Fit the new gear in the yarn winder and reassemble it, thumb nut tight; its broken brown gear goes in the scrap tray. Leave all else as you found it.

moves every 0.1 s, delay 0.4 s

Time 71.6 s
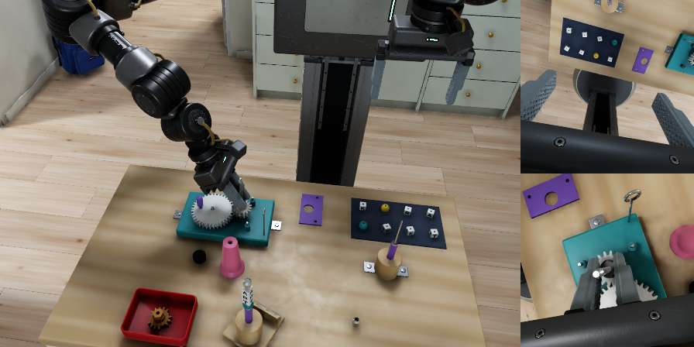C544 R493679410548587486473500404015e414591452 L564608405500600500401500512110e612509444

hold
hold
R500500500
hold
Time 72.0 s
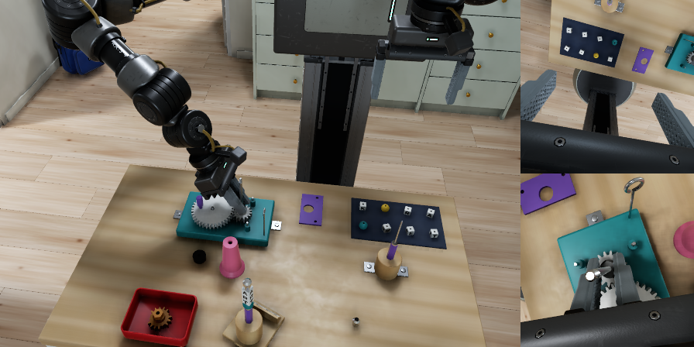C544 R493682410548586486473500404015e414593452 L564608405500600500401500512110e612509444

hold
hold
R500500500500500500514
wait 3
R500495500
R501485500
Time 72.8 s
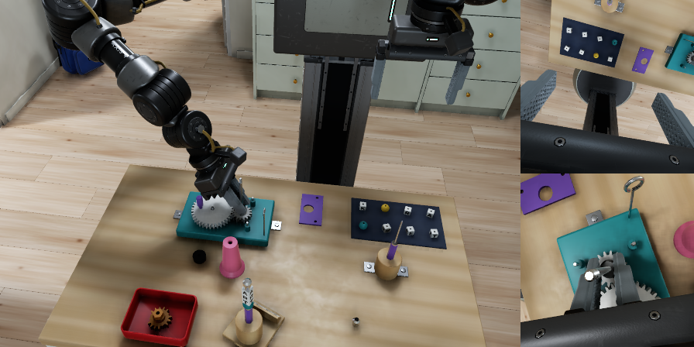C544 R493682410548586486473500404024e414593452 L564608405500600500401500512110e612509444

R501472500
R501459500
R501452501
R503453501
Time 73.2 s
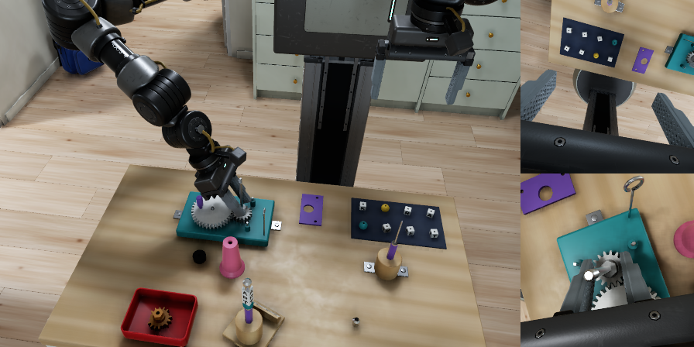C544 R493681410548586486473500404029e414592452 L564608405500600500401500512110e612509444

R507462502501499500540e502475501
R514477503501498500540e506482494
R522493505500497500540
R532508507500497500540
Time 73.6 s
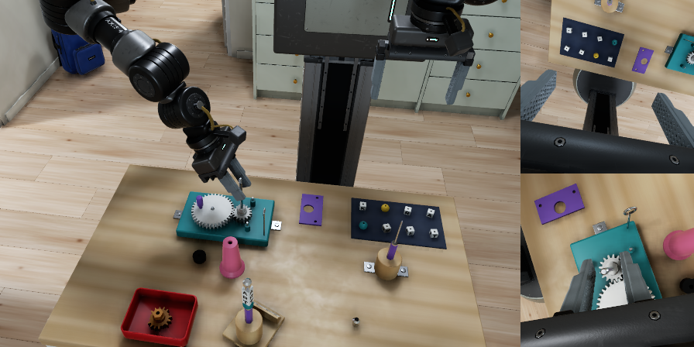C544 R493664410548586486473500404029e412582455 L564608405500600500401500512110e612509444

R539519510500496500540
R544526511500496500540
R546528511500496500526
R547529512500495500500e536519465
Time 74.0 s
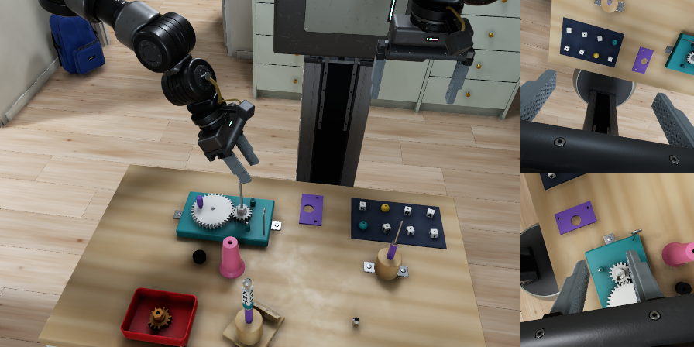C544 R500656412549586487475500403058e417578450 L564607405500600500401500512110e612509444

R544529511500495500500
R537531509
R526531507500498500500
R513527504
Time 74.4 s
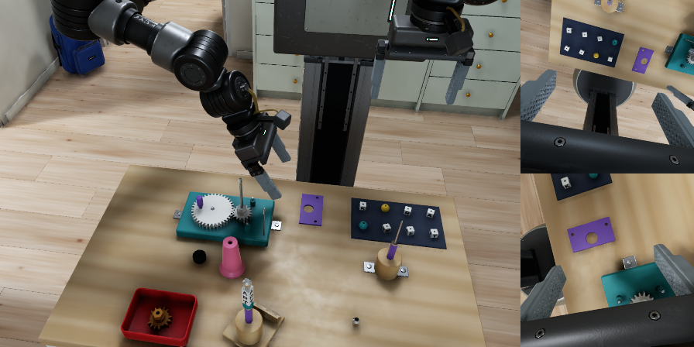C544 R517667416549587491481500402105e429586436 L564608405500600500401500512110e612509444

R505520502
R501510501
R500503500
hold
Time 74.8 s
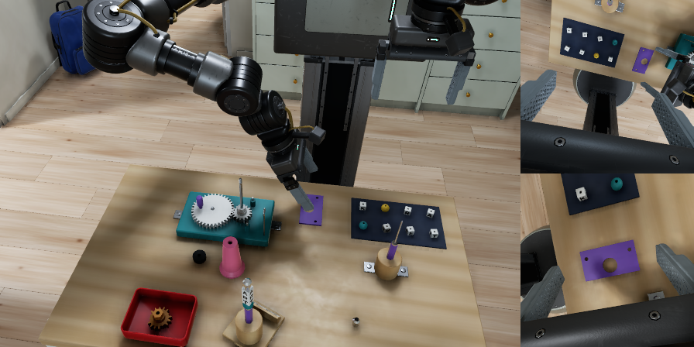C544 R531679420549587493486500401105e440596429 L564608405500600500401500512110e612509444

hold
R500510500
R500521500
R500526501
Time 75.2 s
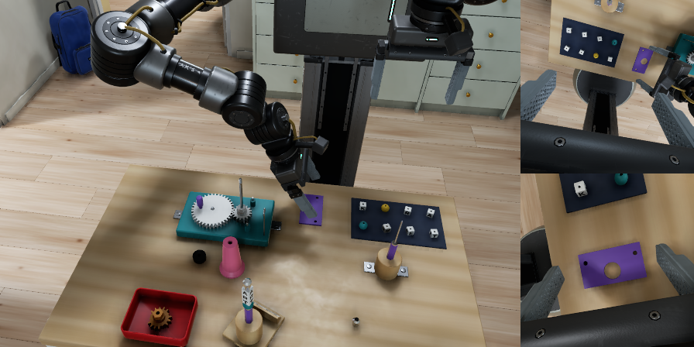C544 R531683420549587493486500401105e440598429 L564608405500600500401500512110e612509444

R500522500
R500513500
hold
hold
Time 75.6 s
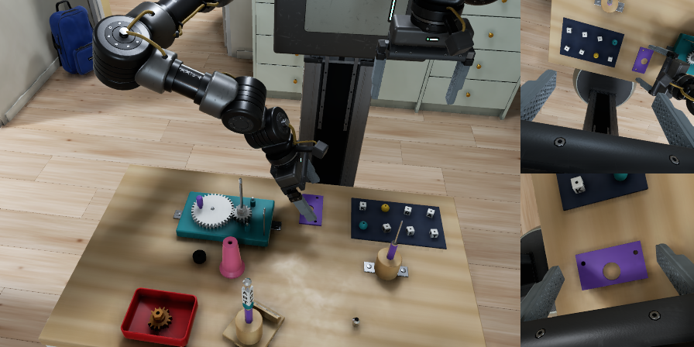C544 R531688420549587493486500401105e441604429 L564608405500600500401500512110e612509444

hold
R500500500500500499478
hold
hold
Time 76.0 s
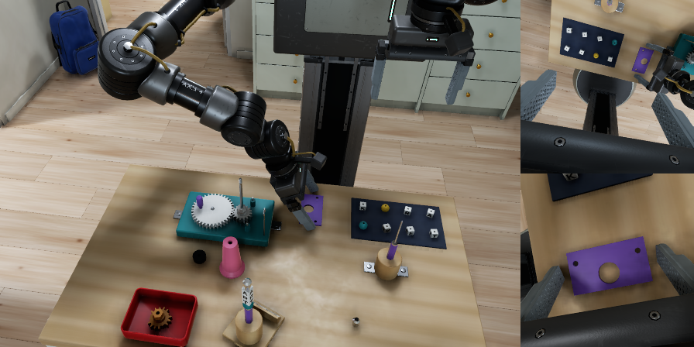C544 R531693420549587493486500401105e441606430 L564608405500600500401500512110e612509444

hold
hold
hold
R500499500500500500494
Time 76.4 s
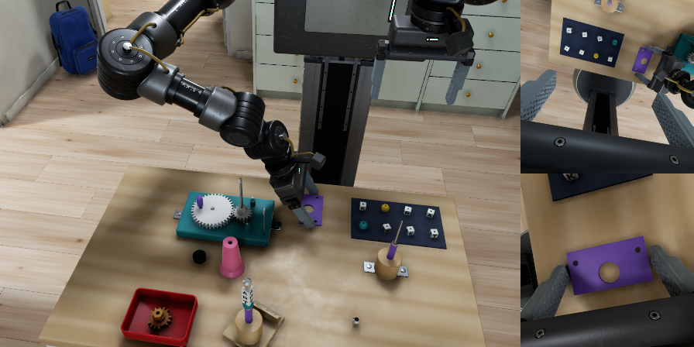C544 R531693420550586493486500401089e440607430 L564608405500600500401500512110e612509444

R500497500
R499487500
R497472500e497475498
R491459498
R482451496
R471450493
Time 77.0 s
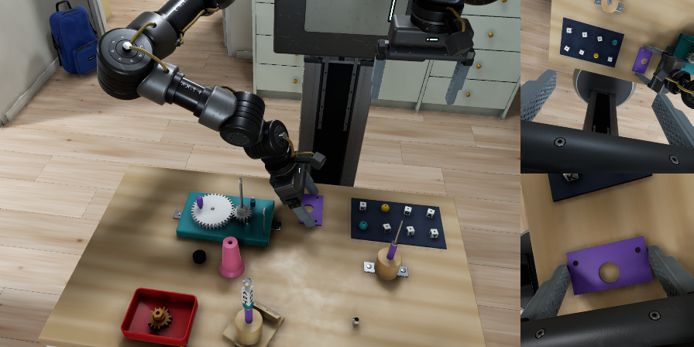C544 R531692420550586493486500401089e440605430 L564608405500600500401500512110e612509444

R461456490
R454463489
R450467487e466471535
R451470487e472476534
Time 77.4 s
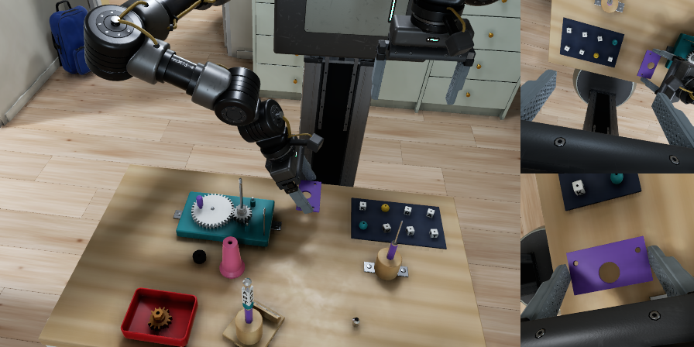C544 R526675419550586493485500401089e433590433 L564608405500600500401500512110e612509444

R455474489
R465484492500500501500
R476496494
R487514496
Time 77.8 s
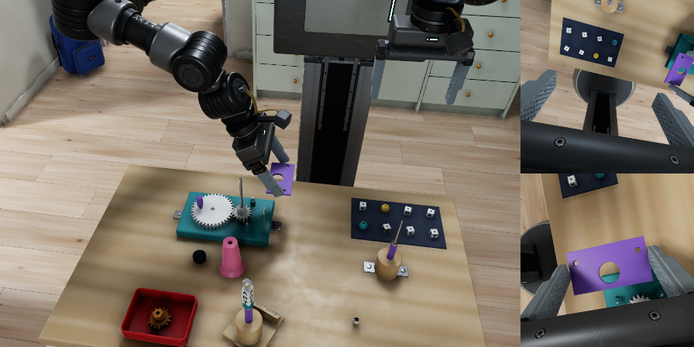C544 R508660414550586493486500401089e419578447 L564607405500600500401500512110e612509444

R495530498
R499541499
R500547500
R500542500e503524493
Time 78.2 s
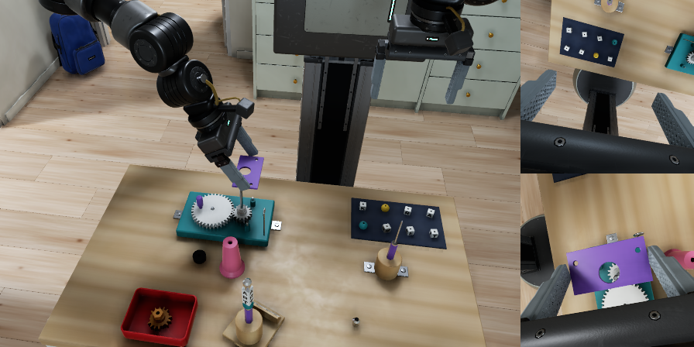C544 R495656411550586493486500401089e414578453 L564607405500600500401500512110e612509444

R500533501e503517494
R500520500
hold
hold
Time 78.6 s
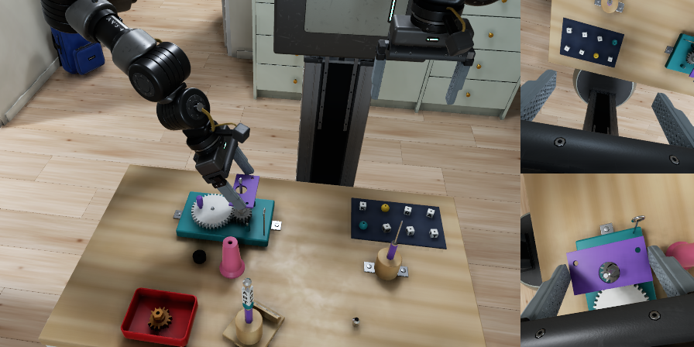C544 R494672410550587493486500401089e415588451 L564608405500600500401500512110e612509444

hold
hold
R500500500
R500502500
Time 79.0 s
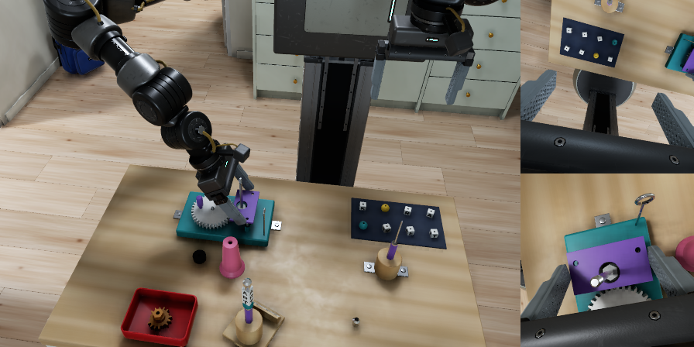C544 R494679410550587493486500401089e416591450 L564608405500600500401500512110e612509444

R500505500
R500506500
R500505500
R500504500
R500504500
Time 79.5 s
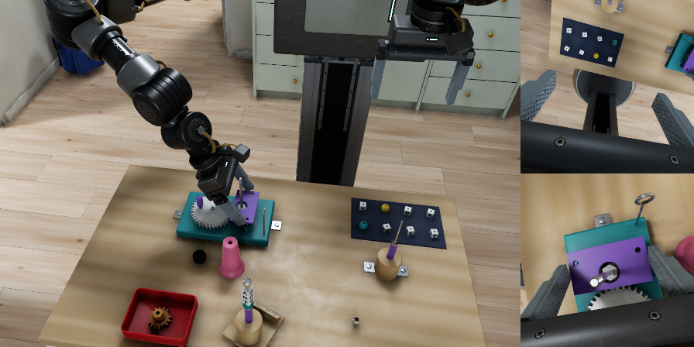C544 R494680410550587493486500401089e416591450 L564608405500600500401500512110e612509444

R500505500
R500505500
hold
hold
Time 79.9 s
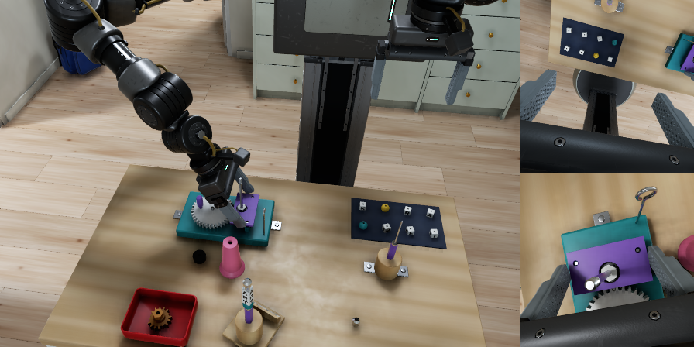C544 R494682410550587493486500401089e416593449 L564608405500600500401500512110e612509444

hold
R500500501500500500513
hold
hold
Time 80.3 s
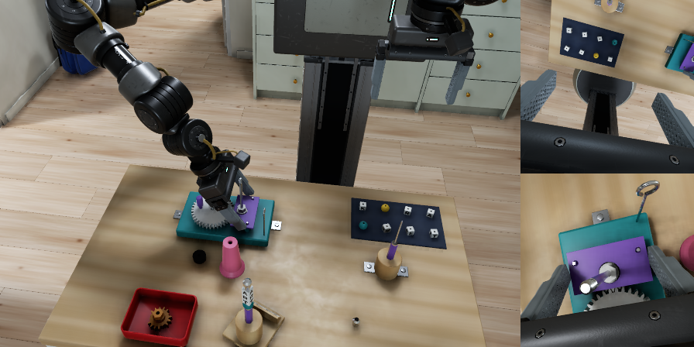C544 R494684410550587493486500401089e416593449 L564608405500600500401500512110e612509444

hold
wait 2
R499497500
R494489501
R488478500
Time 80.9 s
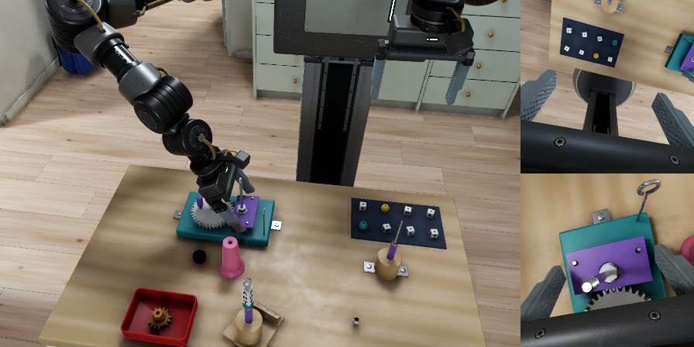C544 R494684410550587493486500401102e416593449 L564608405500600500401500512110e612509444

R482468499500500502500
R480463495501500505500
R481466487501500508500
R486474479502500511460e515470484
R493485472503500514460e528472470
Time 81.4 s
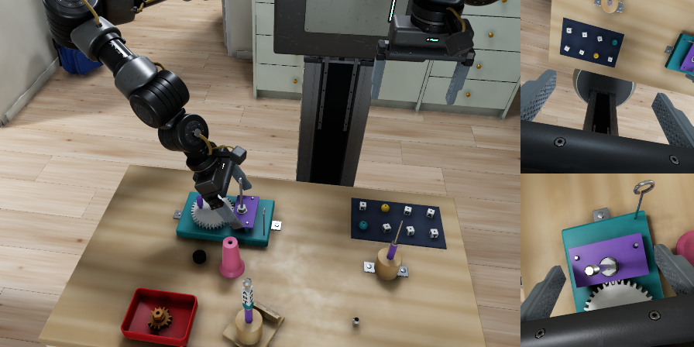C544 R491678410549587493485500401102e413589453 L564608405500600500401500512110e612509444

R498494466503500517460
R502502463503500518466
R505507463503500518500
R508511465502500517500
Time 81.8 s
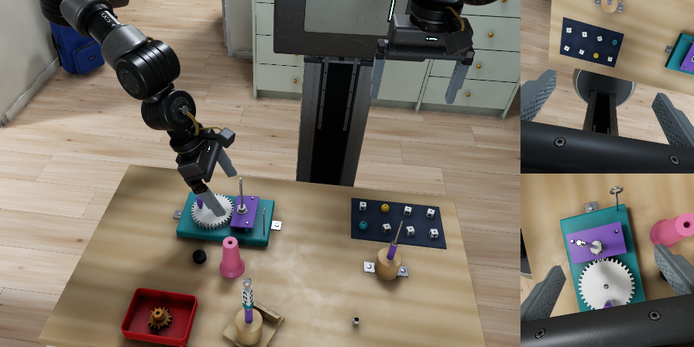C544 R484666405539592494485500401093e418577448 L564607405500600500401500512110e612509444

R508512468502499516500
R506510475501499512500
R505507484500500508500
R502503493500500504500
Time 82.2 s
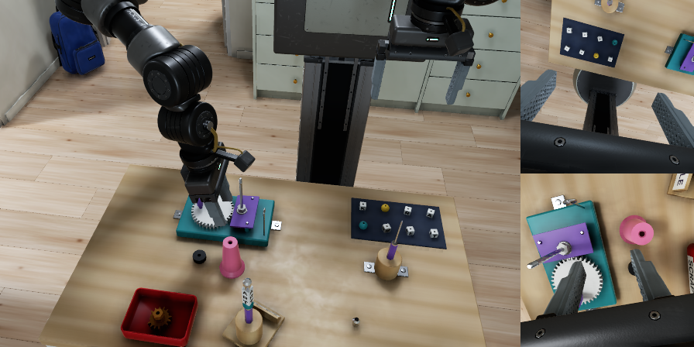C544 R485667388513599499485501401052e439573431 L564608405500600500401500512110e612509444

R500501498
hold
hold
R500511500
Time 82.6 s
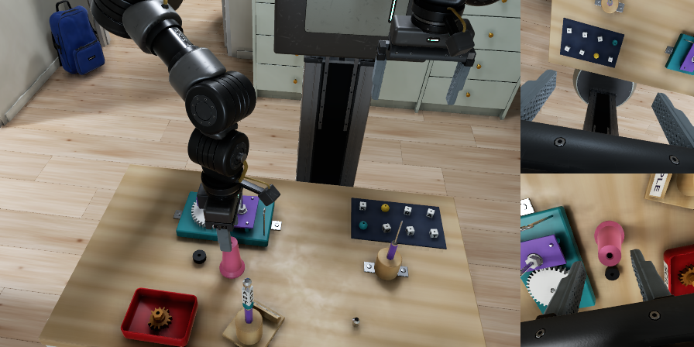C544 R487670381501600500486500401052e452573424 L564608405500600500401500512110e612509444

R500522501
R500526501
R500521500
R500513500
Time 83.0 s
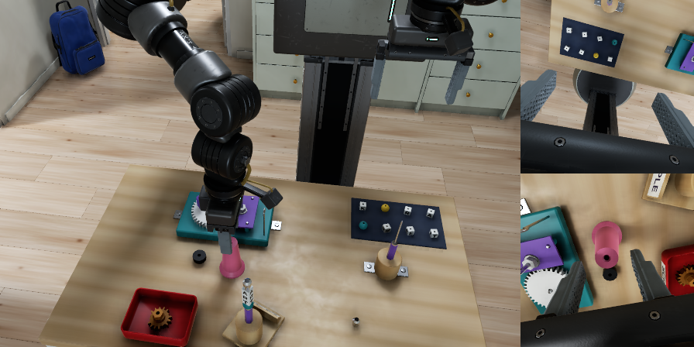C544 R487670381500600500486500401052e452574424 L564608405500600500401500512110e612509444

R500505500
hold
hold
R500500500500500500474
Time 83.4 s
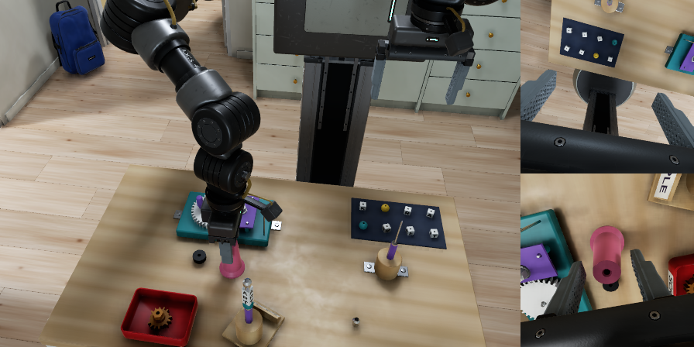C544 R487680381500600500486500401052e453580422 L564608405500600500401500512110e612509444

hold
hold
hold
hold
hold
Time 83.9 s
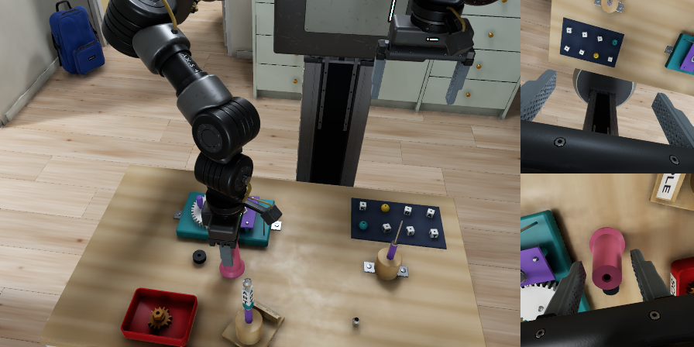C544 R487680381500600500486500401052e453580422 L564608405500600500401500512110e612509444

R500492501500500500493
R500480501500500500504
R501464504500499500500
R502451509500497500500
R503445517500493500500e491458514
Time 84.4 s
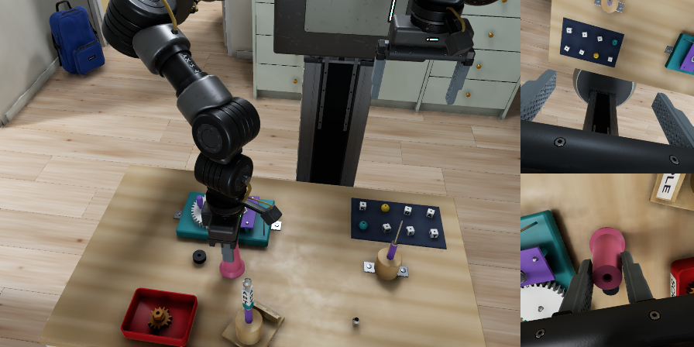C544 R487680381500600500486500401031e453580422 L564608405500600500401500512110e612509444

R504447527500489501500
R505453537501485500500
R507462545501482500500
R507470547501482500500
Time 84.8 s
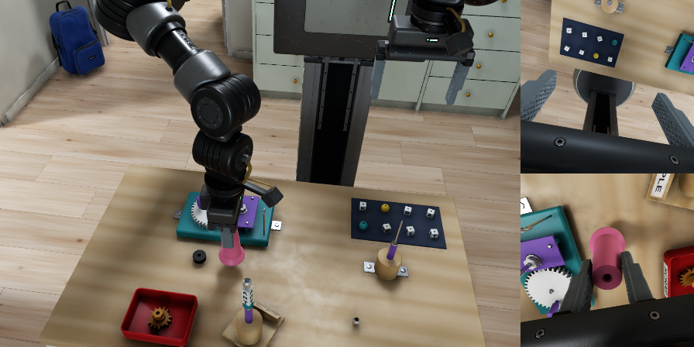C544 R487665383500600499489500401031e450567426 L564608405500600500401500512110e612509444

R506476544501483500500
R505487533501487500500
R504500521501491500500
R502507510
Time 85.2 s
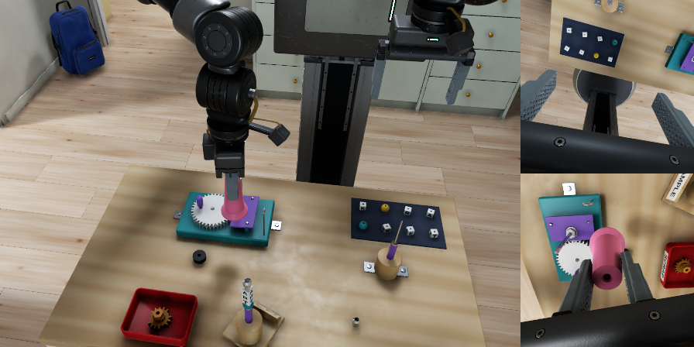C544 R490647398500600499511499401031e443554435 L564608405500600500401500512110e612509444

R501506504501498500500
hold
hold
R500499500
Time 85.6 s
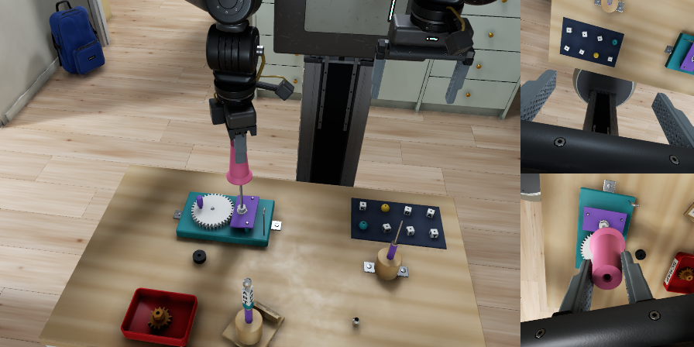C544 R491643410500600500527500404031e441552437 L564607405500600500401500512110e612509444

hold
R500501500
R501504500
R501506501
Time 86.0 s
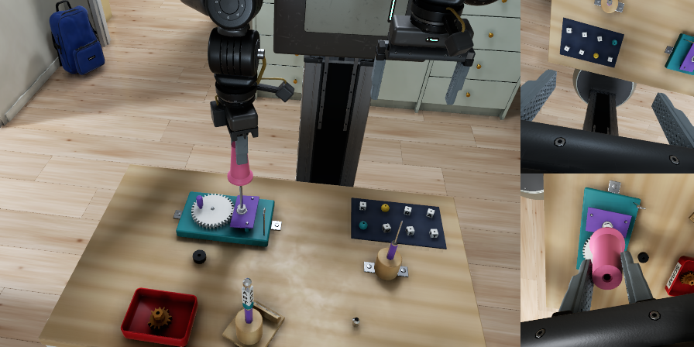C544 R491644411500600500527500404031e441552437 L564608405500600500401500512110e612509444

R500508500
R500513500
R500521500
R500531500e502518491
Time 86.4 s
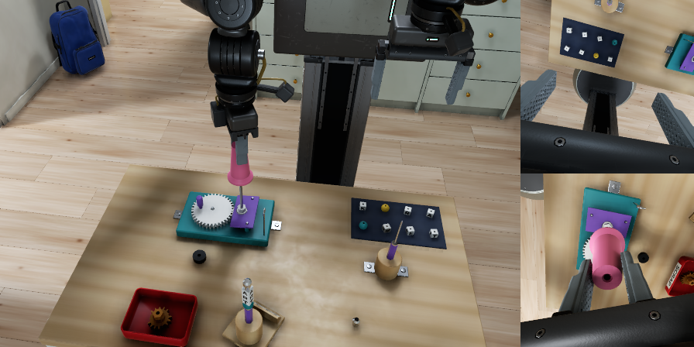C544 R491645411500600500527500404031e441553437 L564608405500600500401500512110e612509444

R500539500e502524489
R500537500e503525489
R500530500e501521492
R500520501
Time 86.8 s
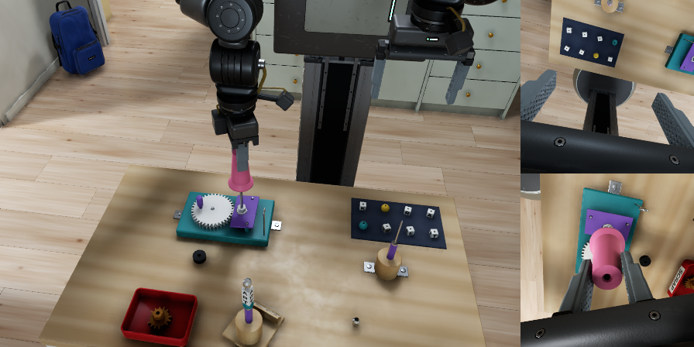C544 R491652411500600500527500404031e441558434 L564608405500600500401500512110e612509444

R500513501
R501508500
R501507500
R501504501
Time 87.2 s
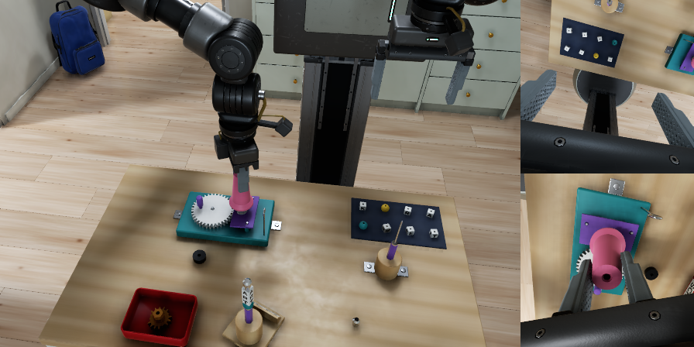C544 R491666411500600501527501404031e442567430 L564608405500600500401500512110e612509444

R500502501
hold
hold
R500500500500500500514
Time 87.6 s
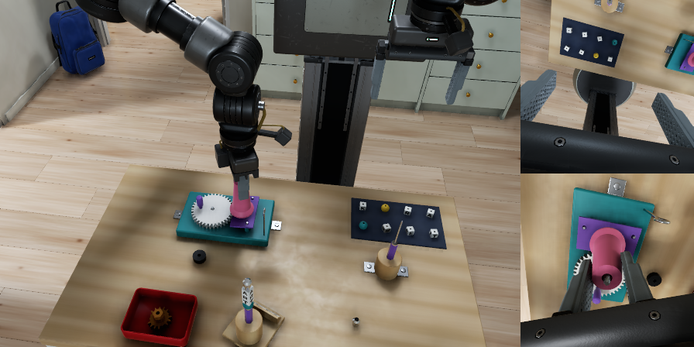C544 R491669411500600500527500404031e443569430 L564608405500600500401500512110e612509444

hold
hold
hold
R500494500
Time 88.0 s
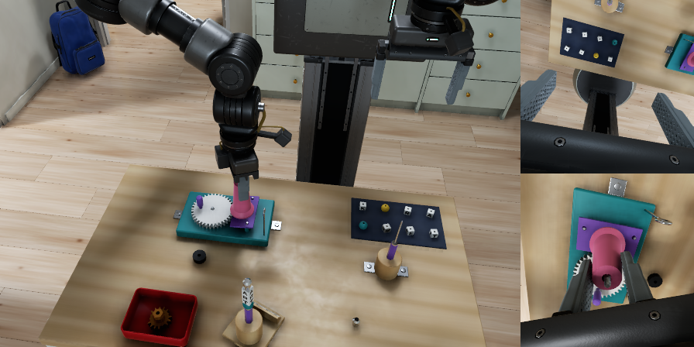C544 R491670411500600500527500404034e442569430 L564608405500600500401500512110e612509444

R500482500
R499472498
R496468495
R492476491500501500495
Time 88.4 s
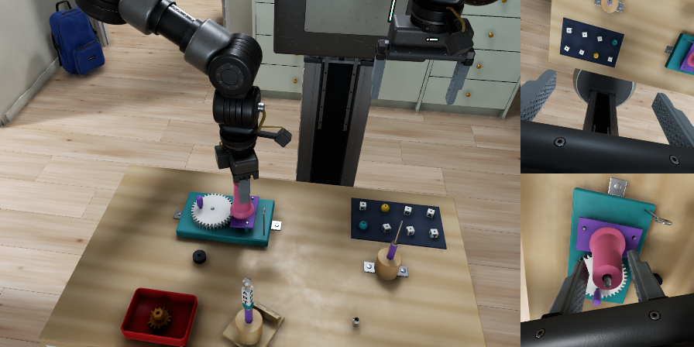C544 R491669411500600500527500404045e442569430 L564608405500600500401500512110e612509444

R488489487
R483506481500501500500
R478522476
R476533473500501500500
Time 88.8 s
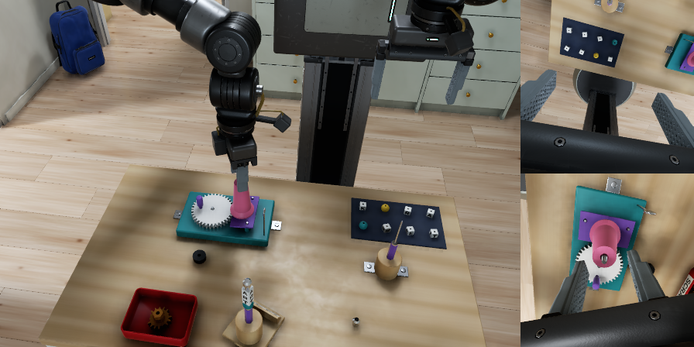C544 R490658409500600500527500404043e441562433 L564607405500600500401500512110e612509444

R475538472e499526493
R475540472500502500500e502525492
R476539473
R480533476
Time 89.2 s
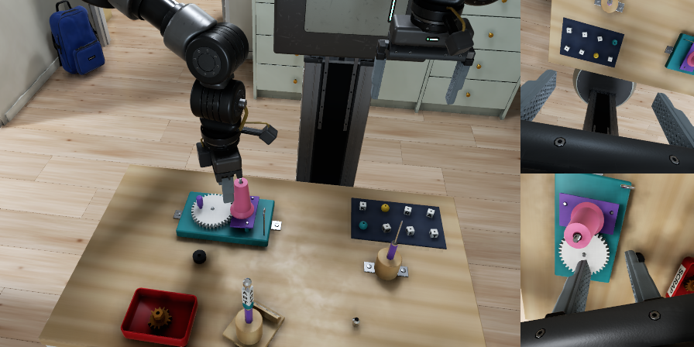C544 R482665400500600500526500403040e439567433 L564608405500600500401500512110e612509444

R485524482
R491515489
R496506496
R500501499499501500500
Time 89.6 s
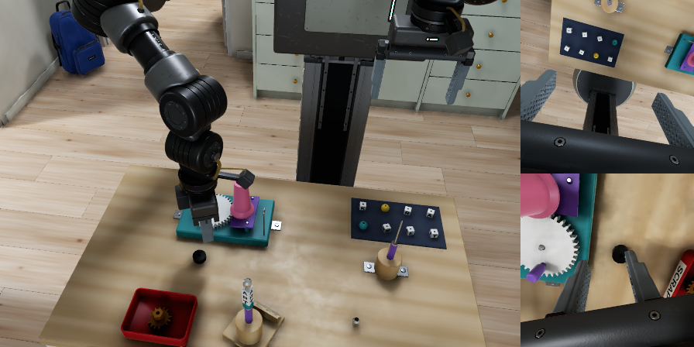C544 R472680389500600501524501403040e440577429 L564608405500600500401500512110e612509444

hold
hold
R500501500500495500500
R500504500500490500500
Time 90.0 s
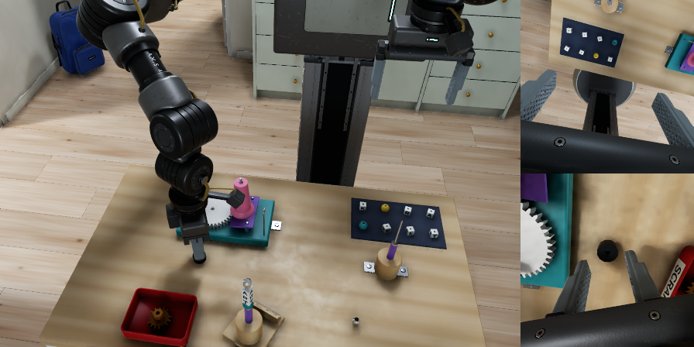C544 R470684386500600500524500403040e441580428 L564608405500600500401500512110e612509444

R500509500500485500500
R500515500500484500500
R500521500500488500500
R500523500
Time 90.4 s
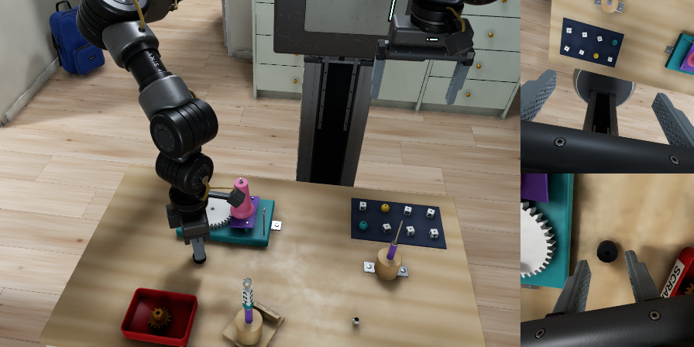C544 R470684386500600500530500405040e441580428 L564608405500600500401500512110e612509444

R500517500
hold
hold
R500499501
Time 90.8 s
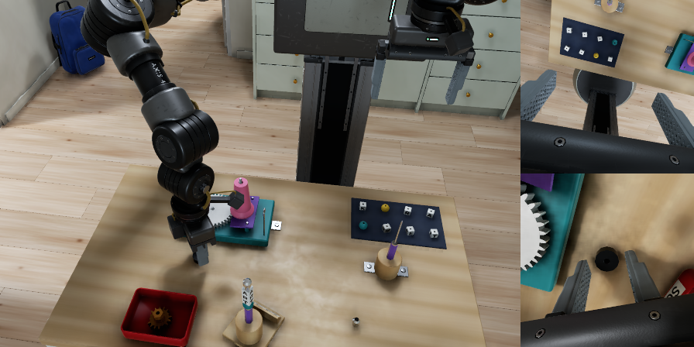C544 R470692386500600500545500410040e443585427 L564608405500600500401500512110e612509444

hold
R500500500500500500483
hold
hold
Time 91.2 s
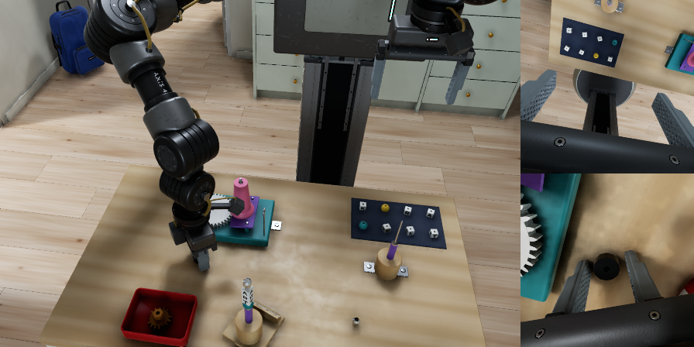C544 R470694386500600500544500410040e443586427 L564608405500600500401500512110e612509444

hold
hold
hold
R500494501500500500495
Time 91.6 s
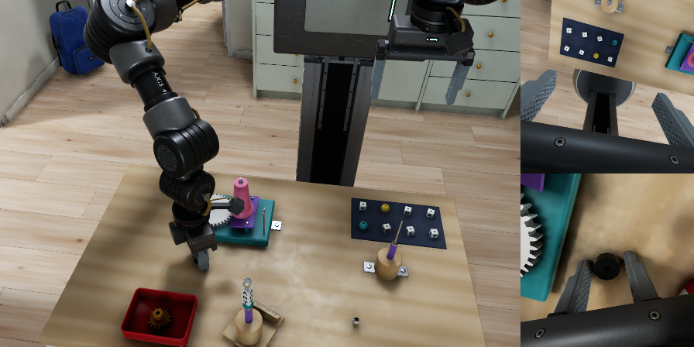C544 R470694386501600500544500410026e443586427 L564608405500600500401500512110e612509444

R500484501
R503471503500498500500
R507460506500495500500
R511455512500490501500
R515456517500486500500
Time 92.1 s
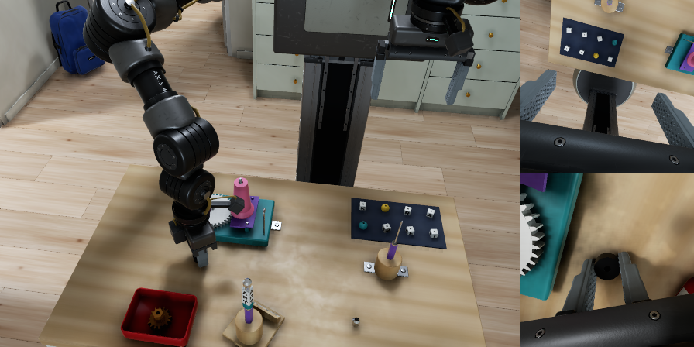C544 R470691386500600500544500410026e442584427 L564608405500600500401500512110e612509444

R518462521500483500500
R519470523501482500500
R519476523501482500500
R520479522501482500500
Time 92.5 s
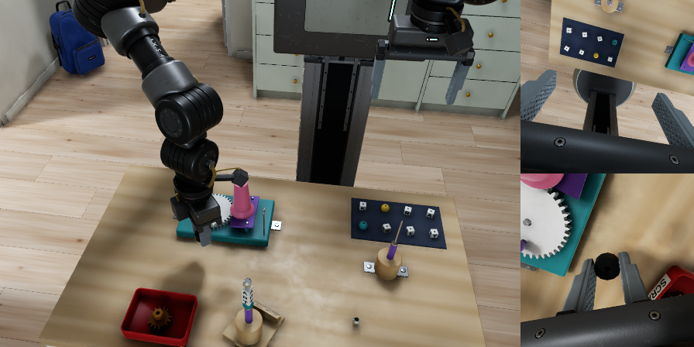C544 R474675390500600499555499417026e440572430 L564608405500600500401500512110e612509444

R520480522500482500500e506479504
R520480523500482500500
R519482522501483500500
R517485520501484500500
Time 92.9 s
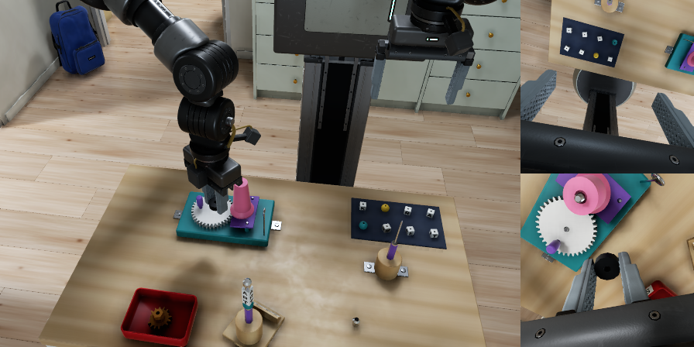C544 R482664400500600500574500433026e440563433 L564608405500600500401500512110e612509444

R513493515501488500500
R508502509500492500500
R504507504
R502505502
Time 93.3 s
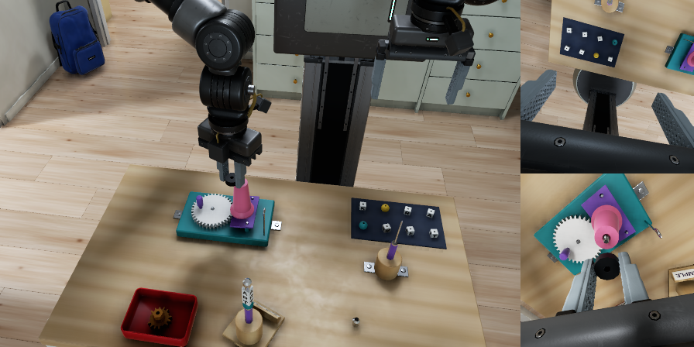C544 R489656408500600500588500453026e443556434 L564607405500600500401500512110e612509444

hold
hold
hold
R500501500
